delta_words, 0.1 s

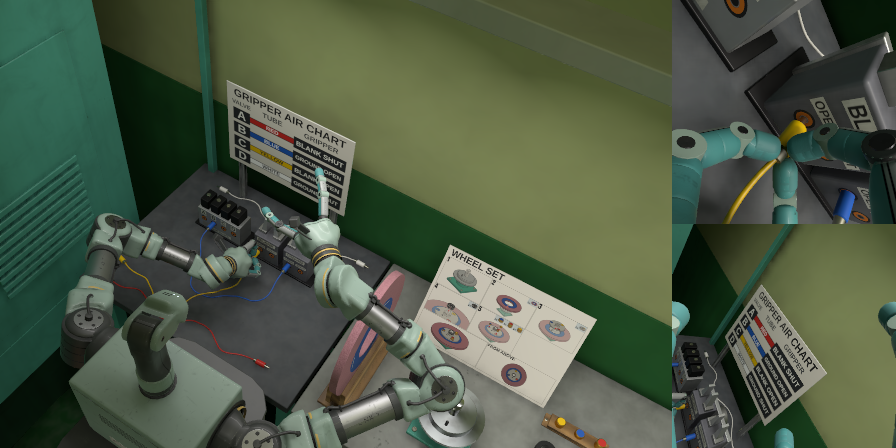R 29 1046 923, -30 7 95, 94 -13 31, 142, tips 0 -82 147, 71 41 147, -71 41 147. L -101 1585 1170, 40 60 69, 30 -80 51, 8, tips 0 11 132, 10 -6 132, -12 -6 132. Base. Camera 1637, 7 77 64, 100 -9 0

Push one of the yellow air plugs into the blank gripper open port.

R away 1 tipaway 0 L right 4 up 1 away 6 tipaway 0 close 8t500499499i489502493m511502493 B500500500
